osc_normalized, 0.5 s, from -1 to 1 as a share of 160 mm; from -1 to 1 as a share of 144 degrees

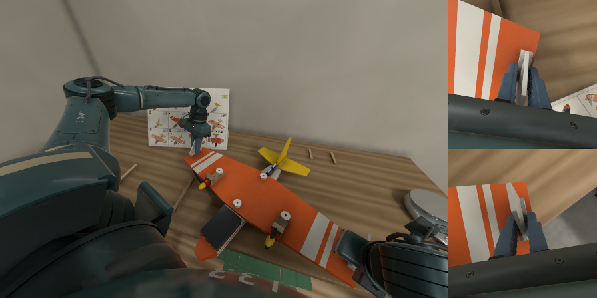R 377 -91 97, 50 -4 -86, -4 -100 2, 16. L 407 477 97, -24 1 -97, 4 100 0, 15. Base. Head 40 38. Camera 95 56 495, 60 51 -62, 65 -76 0

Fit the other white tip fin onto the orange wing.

[0.002, -0.001, -0.030, 0.000, 0.000, 0.000, 0.73, 0.001, -0.003, -0.032, 0.000, 0.000, 0.000, 0.74, 0.000, 0.000, 0.000, 0.000, 0.000]
